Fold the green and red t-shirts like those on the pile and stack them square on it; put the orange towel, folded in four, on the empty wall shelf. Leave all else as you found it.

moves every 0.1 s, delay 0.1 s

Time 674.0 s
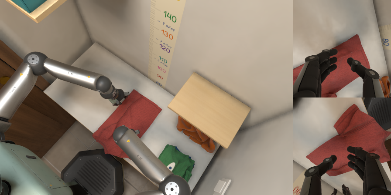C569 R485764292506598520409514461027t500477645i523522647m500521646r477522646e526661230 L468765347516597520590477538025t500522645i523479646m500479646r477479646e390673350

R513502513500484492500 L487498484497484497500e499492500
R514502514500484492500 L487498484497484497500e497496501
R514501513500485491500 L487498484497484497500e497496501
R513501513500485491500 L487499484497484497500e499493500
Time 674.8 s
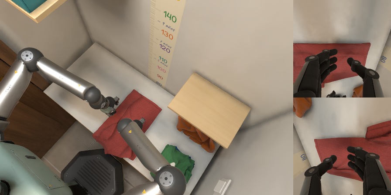C569 R498766304520595526443532425027t500477645i523522647m500521646r477522646e523659237 L458764333516597521558474577025t500522645i523479646m500479646r477479646e387667351

R512502513496483496500 L494500479496483499500e512495494
R512503513495484496500 L498501475496483499500e516493492
R511503514495484496500 L502502471495483499500e521497489
R511504513495483497500 L506502468495483499500e522503489
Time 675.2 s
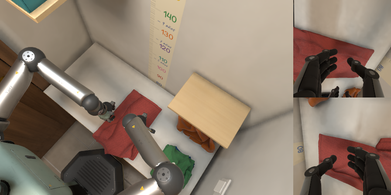C569 R503767310520595525466530411027t500477645i523522647m500521646r477522646e521658240 L456764324514597519535477591025t500522645i523479646m500479646r477479646e392663348

R511504513495483497500 L509502466496483499500e527497484
R511504513495484496500e496508510 L511503465496483499500e529497481
R511504513495484496500e497512509 L513503464496483499500e528504481
R510505513495483496500e495510511 L515504464496483499500e528503479
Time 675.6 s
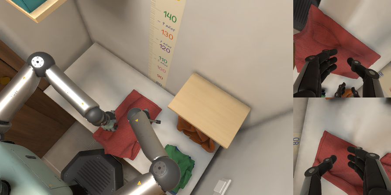C569 R509770316519596522491524403027t500477645i523522647m500521646r477522646e519659244 L459765310511598516510482598025t500522645i523479646m500479646r477479646e403662342

R509505512495484496500 L516504467496483499500e527498477
R510505512495484496500e493508512 L516504468496483499500e524502479
R509505511495483497500e495512510 L515504470495483498500
R508506510495484497500m500501500e494510510 L515505473495483498500t500501500i500499500m500499500r500499500
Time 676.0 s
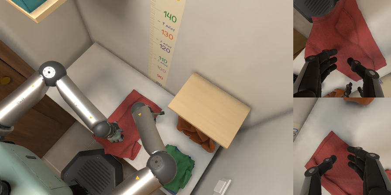C569 R514772322519596518517515403027t500477645i523522647m500521646r477522646e517663248 L467767295509599513484488598025t500522645i523479646m500479646r477479646e415663332

R508506510494484498500 L516505475495483499500
R509506509494483499500 L516506477495483499500
R509506508494483500500 L516508478495483499500t500501500
R509506507494484499500t500499500i500501500r500501500 L516509478495484499500t500501500i500499500m500499500r500499500
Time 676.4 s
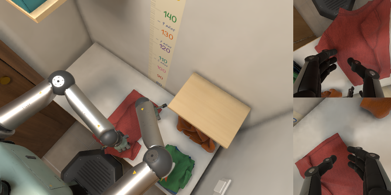C569 R518775326517597515542506409028t500477645i523522647m500522646r477522646e514666253 L474770284508599508458496591026t500523645i523479646m500479646r477479646e422669325

R509507507494483499500e489511514 L517510477495484499500
R509508506494484500500e491516512 L516510479495484499500t500501500r500499500
R509508505494484500500e488518513 L518512479494483499500
R508508504494484499500e487518513 L518512481495483499500
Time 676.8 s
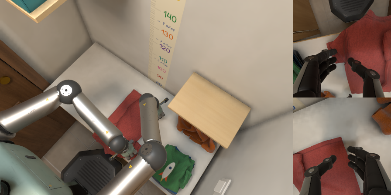C569 R523779329514599509563498422028t500476645i523523647m500522646r477522647e510669258 L482775274507600503437503578028t500524645i523478646m500478646r477478646e427676318

R506506503495486499500e489515512 L515509485496487499500
R504504502496490500500e489512511 L511506489497491499500
Re493508507 L504503495
L500501498499498500500
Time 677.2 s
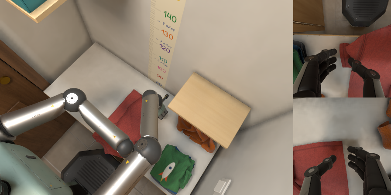C569 R526782331513599504577493437029t500476645i523523647m500522646r477523647e505675262 L489779267508600498423508563029t500524645i523478646m500478646r477478646e431682312

hold
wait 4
L499499500
hold
L499499500
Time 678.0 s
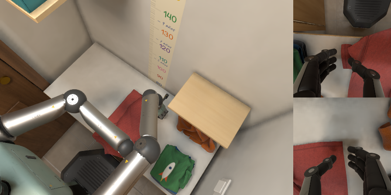C569 R526782331513599504578492437029t500476645i523523647m500522646r477523647e505675263 L490780267508600497422508562029t500524645i523478646m500478646r477478646e431683312

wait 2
R500500500 L500501502
R501502500500500501500 L501503504501500501500
R501504500499499502500 L501507506501500502500
R501506500499500502500 L502509507500501503500
